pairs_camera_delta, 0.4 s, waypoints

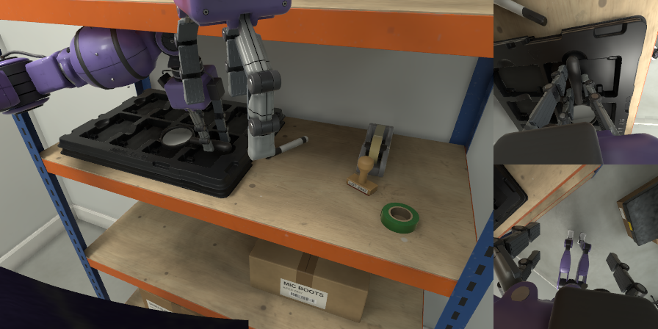R -11 -43 348, 4 83 56, 35 52 -78, 128. L -84 -59 776, 19 74 65, -33 67 -67, 23. Camera 445, -4 -83 -56

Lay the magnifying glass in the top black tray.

R: position x=+0 y=+0 z=+0 | L: position x=-2 y=+9 z=-1 rotation rx=-8.8 ry=-2.0 rz=+3.5 grip=-23
